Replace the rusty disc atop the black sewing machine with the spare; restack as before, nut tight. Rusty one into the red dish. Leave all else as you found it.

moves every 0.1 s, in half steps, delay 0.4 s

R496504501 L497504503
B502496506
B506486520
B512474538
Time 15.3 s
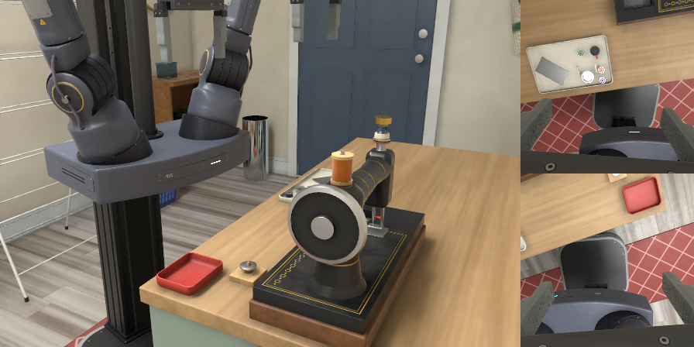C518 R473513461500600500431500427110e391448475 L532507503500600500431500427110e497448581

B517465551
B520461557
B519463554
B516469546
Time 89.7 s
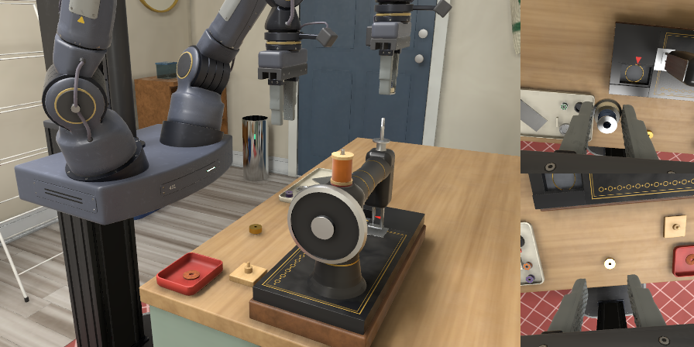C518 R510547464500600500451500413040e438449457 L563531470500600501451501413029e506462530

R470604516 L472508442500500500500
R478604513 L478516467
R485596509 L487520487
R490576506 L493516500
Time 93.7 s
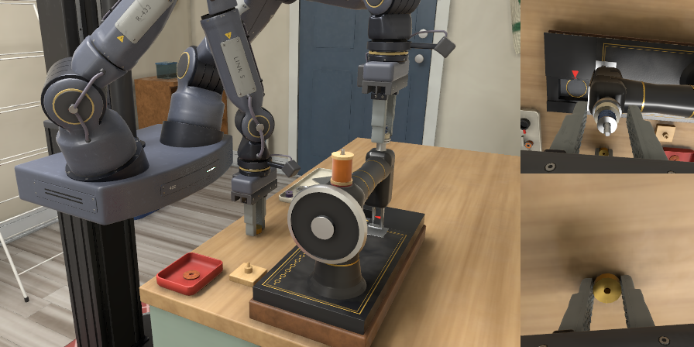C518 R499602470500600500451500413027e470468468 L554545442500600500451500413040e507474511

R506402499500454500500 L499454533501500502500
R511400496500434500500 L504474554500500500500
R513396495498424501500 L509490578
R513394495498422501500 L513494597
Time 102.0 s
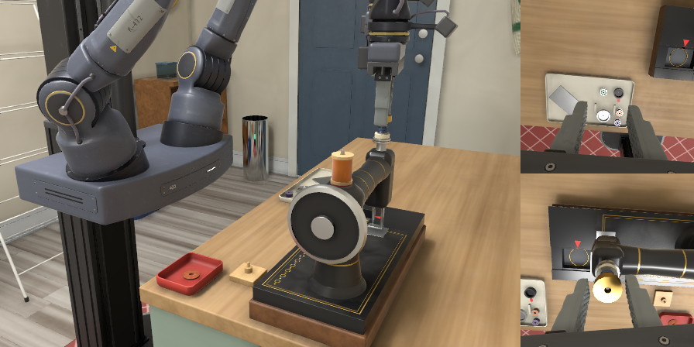C518 R554538442500600500486500401036e471472448 L568526506500600500451500413040e499453556

R494502501500382500500
R494502501500382500500
R494502501502382499500
R494502501502384499500
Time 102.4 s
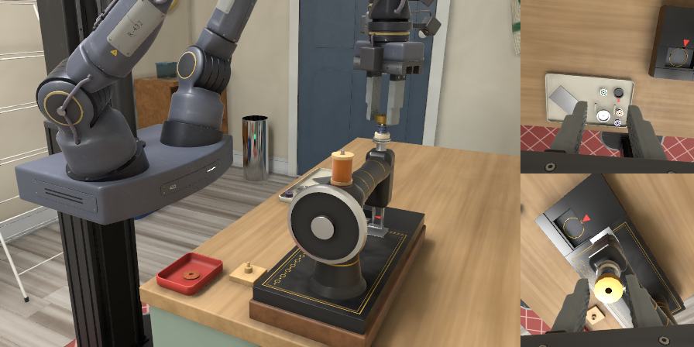C518 R554538442500600500569500427036e470473444 L568526506500600500451500413040e499453556

R492500502500382500500
R491500501499380498500
R494502501499382498500
R494502501500390500500
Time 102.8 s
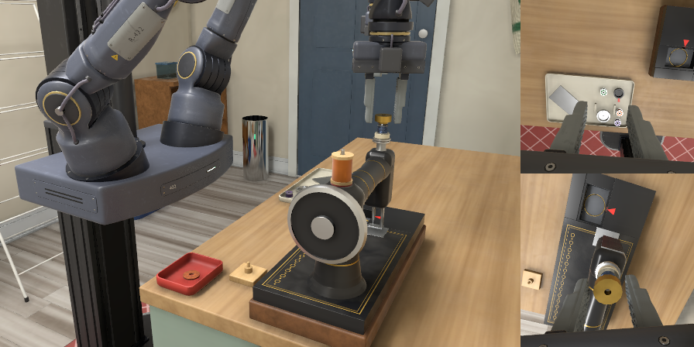C518 R555538442500600500600500508036e471475441 L568526506500600500451500413040e499453556

R494502501500432500500
hold
hold
hold
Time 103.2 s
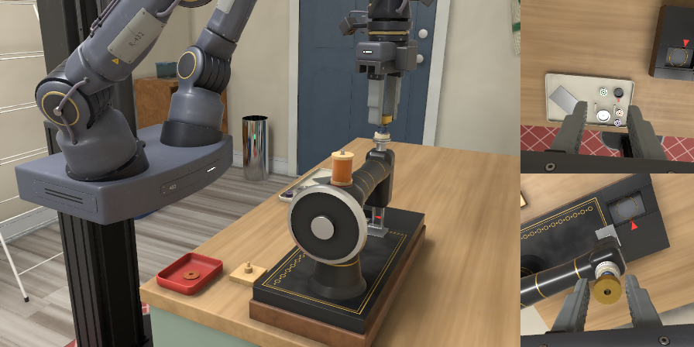C518 R554538442500600500558501581036e471476438 L568526506500600500451500413040e499453556

hold
hold
R494500501
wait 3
R494502501500500500496
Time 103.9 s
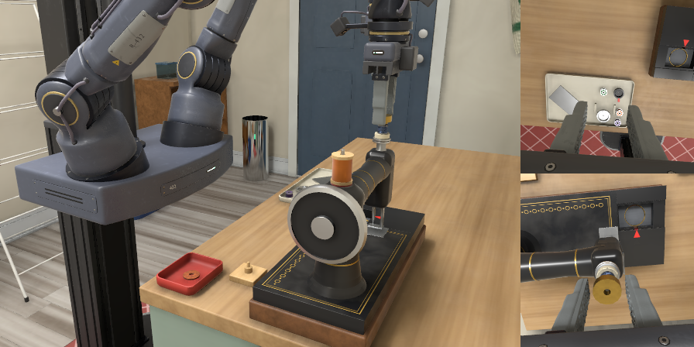C518 R555538442500600500549500587036e471476438 L568526506500600500451500413040e499453556

hold
R494500501500500500483
hold
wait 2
R492504502500526500500
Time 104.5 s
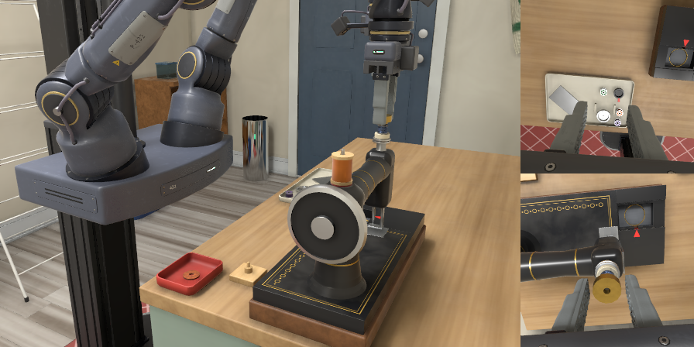C518 R555537442500600500549500587031e471476438 L568526506500600500451500413040e499453556

R492504502500572500500
R492504502500606500500
R492504502500618500500
R492504502500616500500
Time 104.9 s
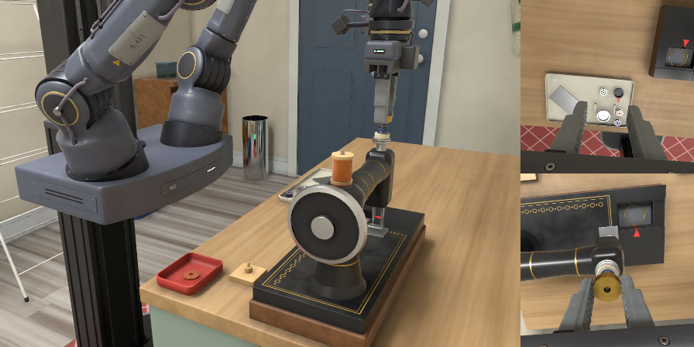C518 R555537442500600500556500583027e471476438 L568526506500600500451500413040e499453556

R492504502500618500500
R494504501500616500500e542546512
R494504501500618500500
R494504501500618500500 L496500500
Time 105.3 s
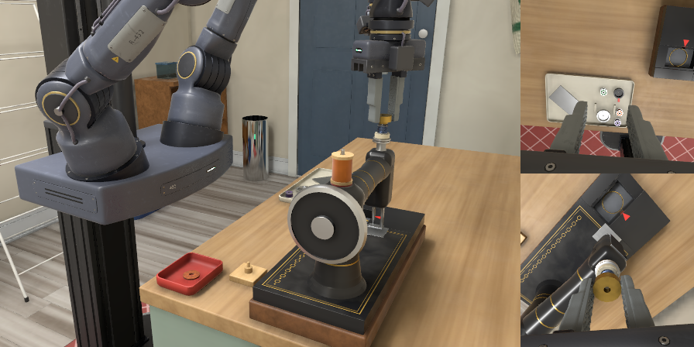C518 R555537442500600500599500512027e471474441 L568526506500600500451500413040e499453556

R494504501498618501500
R494504501498618501500
R494504501497616499500
R494504501499616498500
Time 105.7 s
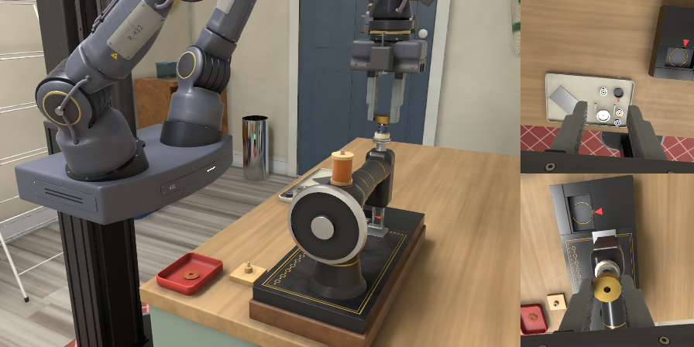C518 R555537442500600501572501431027e471473443 L568526506500600500451500413040e499453556

R494504501499618498500
R496504500498616501500
R496504500500618500500
R496504500499620498500
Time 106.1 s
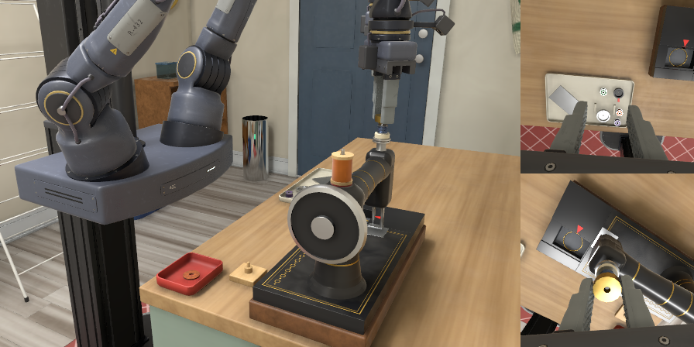C518 R555537442500600500491500400027e471472447 L568526506500600500451500413040e499453556

R495504499497620499500
R495504499497616499500
R495504499497616499500
R493504500497616499500
